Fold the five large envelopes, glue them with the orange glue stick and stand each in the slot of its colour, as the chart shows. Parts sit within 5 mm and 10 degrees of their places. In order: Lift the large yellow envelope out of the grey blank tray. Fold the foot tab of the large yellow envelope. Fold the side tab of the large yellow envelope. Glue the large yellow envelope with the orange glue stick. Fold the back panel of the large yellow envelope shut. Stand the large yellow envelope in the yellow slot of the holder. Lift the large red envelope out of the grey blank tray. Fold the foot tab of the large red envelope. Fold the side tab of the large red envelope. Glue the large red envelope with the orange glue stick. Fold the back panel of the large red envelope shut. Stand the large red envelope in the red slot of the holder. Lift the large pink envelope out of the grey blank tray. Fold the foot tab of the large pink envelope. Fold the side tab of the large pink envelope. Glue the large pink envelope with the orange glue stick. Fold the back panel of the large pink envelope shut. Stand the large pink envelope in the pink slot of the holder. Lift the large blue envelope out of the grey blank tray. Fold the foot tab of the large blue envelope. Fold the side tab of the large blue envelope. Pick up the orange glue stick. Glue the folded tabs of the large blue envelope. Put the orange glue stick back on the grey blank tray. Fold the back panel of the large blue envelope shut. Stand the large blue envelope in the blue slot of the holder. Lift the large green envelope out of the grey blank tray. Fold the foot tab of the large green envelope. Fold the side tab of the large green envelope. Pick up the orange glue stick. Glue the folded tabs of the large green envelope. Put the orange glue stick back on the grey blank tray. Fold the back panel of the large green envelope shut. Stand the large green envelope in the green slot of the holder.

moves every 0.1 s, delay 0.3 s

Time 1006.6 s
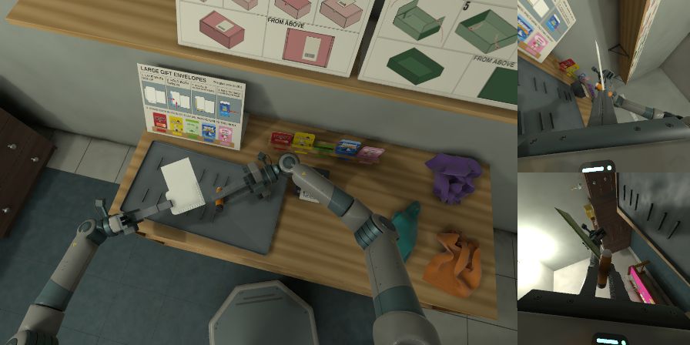C569 R466732313411516457531590469022e590719284 L432729311593489534502406466000e362707208

R479536510550491515500
R470534510550491516500
R462533510550492516500
R453530510550494516500
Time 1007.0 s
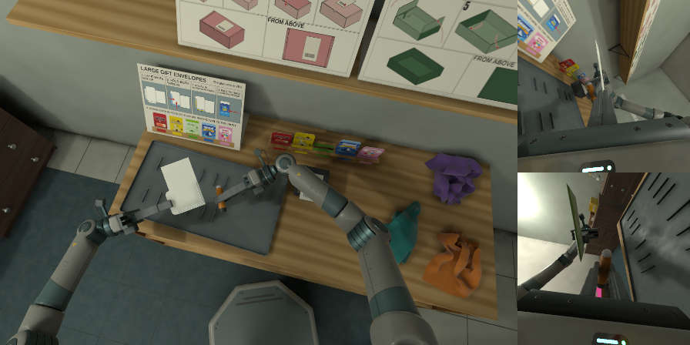C569 R465745317412527460517595527022e585721283 L432729311593489534502406466000e362707208

R445528510549495515500
R439524509546497514500
R436521508543499513500
R437518507538501512500
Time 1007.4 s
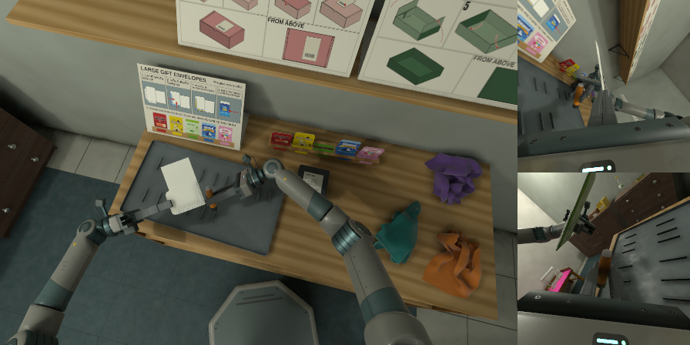C569 R453756320411531467496567574022e573725281 L432729311593489534502406466000e362707208

R442518506533502511500
R458521504523502508500
R475525502514502504500
R489524500
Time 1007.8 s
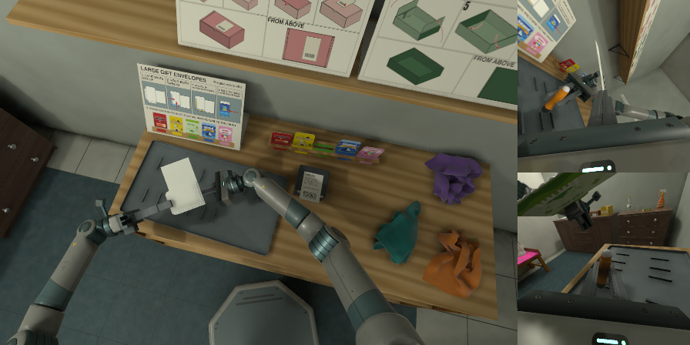C569 R433764323407529480486522596022e555728277 L432729311593489534502406466000e362707208

R496519499
R500511499
R500504499501500500533
hold
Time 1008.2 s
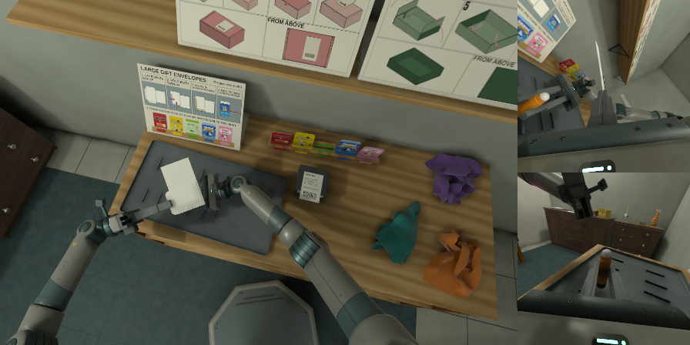C569 R421772325404526487487501599022e541727273 L432729311593489534502406466000e362707208

hold
R502499499
hold
hold
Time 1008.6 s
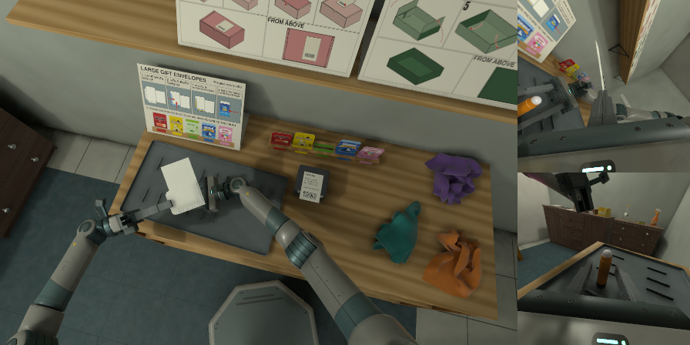C569 R421775325404526488487500599055e539727273 L432729311593489534502406466000e362707208

hold
hold
hold
R504497500
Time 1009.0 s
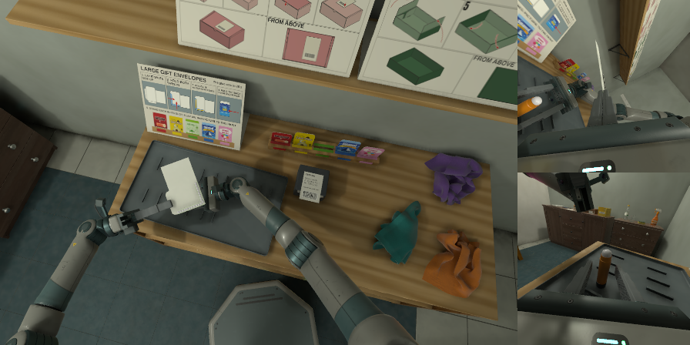C569 R421775325404527488487500599055e539727273 L432729311593489534502406466000e362707208

R516489501
R530481503
R541474504499500501500
R544470506495500501500
R540466508484501501500
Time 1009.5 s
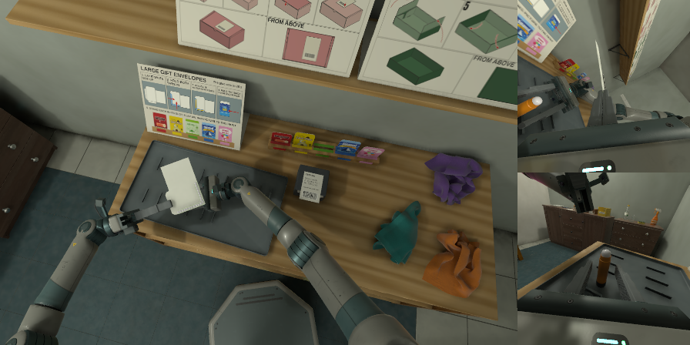C569 R423774325404527488487500599055e541727273 L432730311593489534502406466000e362707208

R534462512472502500500
R530459516463502500500
R528457518459501499500
R527457519457501498500
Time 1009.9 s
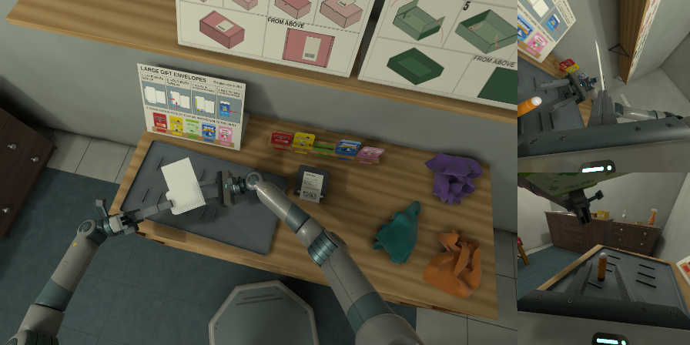C569 R437764328404525486488510599055e556730274 L433729311593489534502406466000e362707208

R526457519457500496500
R525458520457499495500e498474526
R523458520457498494500e494470526
R519460519459498493500
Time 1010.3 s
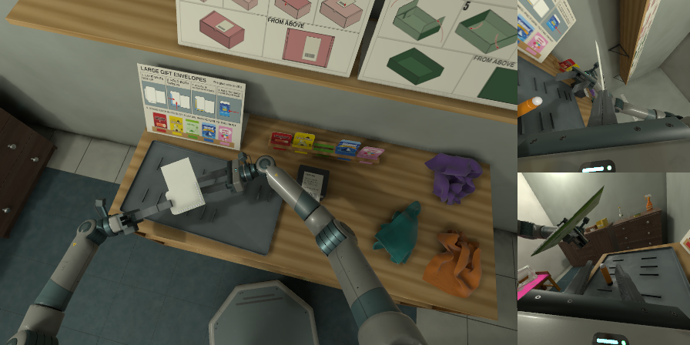C569 R445751334404519478491553584055e562725281 L432729311593489534502406466000e362707208

R512463516463498492500
R491475504474498494500
R468488491485499497500
R451497481
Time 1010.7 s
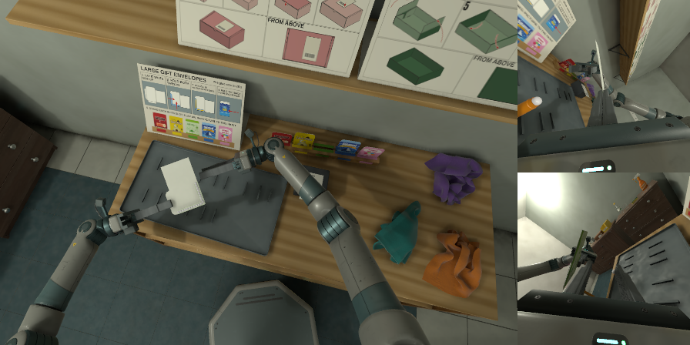C569 R452738341406513469495586550055e562716290 L432729311593489534502406466000e362707208

R446498477
R461483477
R480465476
R499460472
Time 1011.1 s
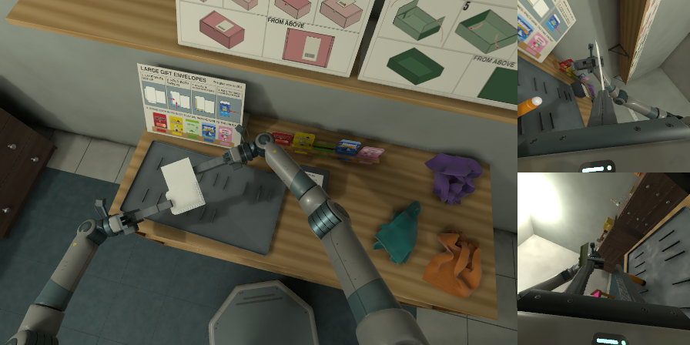C569 R442734339407510465498594533055e554711293 L432729311593489534502406466000e362707208

R510467464
R518486457
R525502455
R535512468
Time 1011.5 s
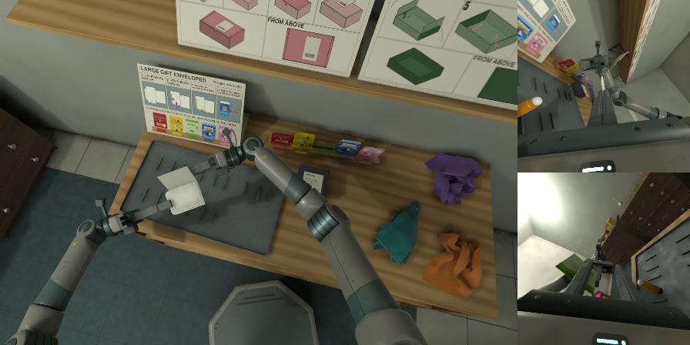C569 R435725331407511466499594534054e555713291 L432729311593489534502406466000e362707208

R541513484
R533509496
R520505499500499500460
R508501499500499500460
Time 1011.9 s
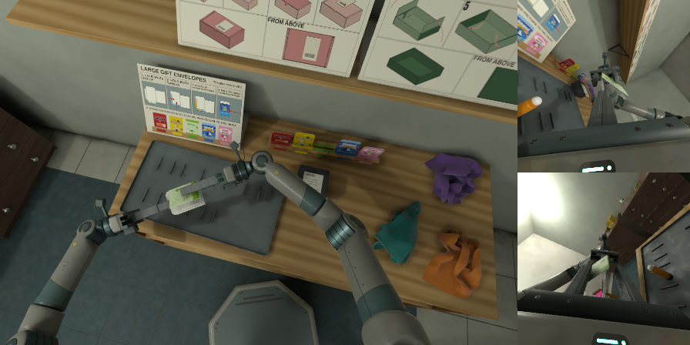C569 R443725318406511466499594534055e569721286 L432729311593489534502406466000e362707208

R502500499500499500466
hold
hold
hold
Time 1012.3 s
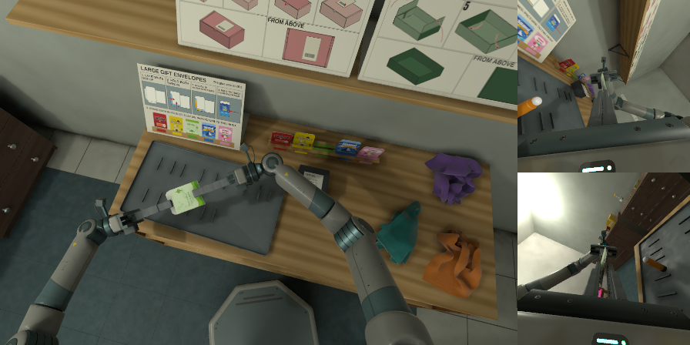C569 R450727318407511466498594533007e576723284 L432730311593490534502406466000e362707208

hold
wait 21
R501499499500500500528
hold
hold
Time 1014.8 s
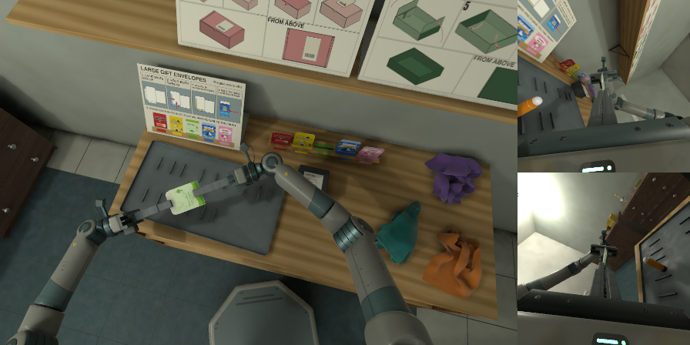C569 R450727318407510465498594533002e575723284 L432730311593489535502406466000e362707208

hold
R495501492500500500506
R484505480e490509491
R474510468500500500506e485514487
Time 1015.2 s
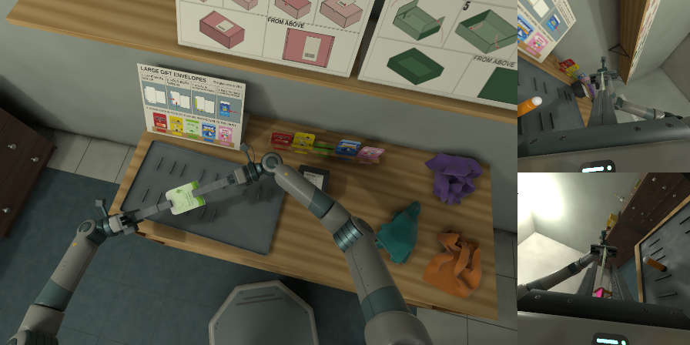C569 R450727318407510465498594533030e575723284 L432729311593489534502406466000e362707208

R468512462e482516484
R472510467
R483505478
hold
